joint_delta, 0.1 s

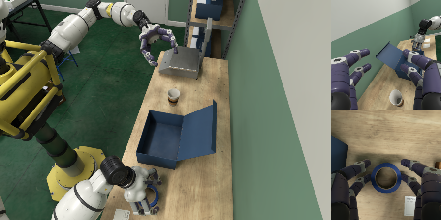R joints 65 35 -56 102 53 -95 136, 832 -254 39, 43 5 -90, 13 -99 0, 100, tips 29 -63 234, 29 63 235, -29 66 235, -29 -65 235. L joints -39 99 50 112 -24 27 -171, 737 393 435, 61 -78 -14, -74 -51 -43, 110, tips 29 68 235, 29 -67 235, -29 -67 235, -29 67 235. Torso joints 574. Camera 916 -504 1061, -10 62 -78, 98 21 4

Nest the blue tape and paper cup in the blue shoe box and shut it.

R504500503500504496499501t500500500i500500500m500489499r500510499 L420508573483503498488500t500499500i500500500m500500500r500500500
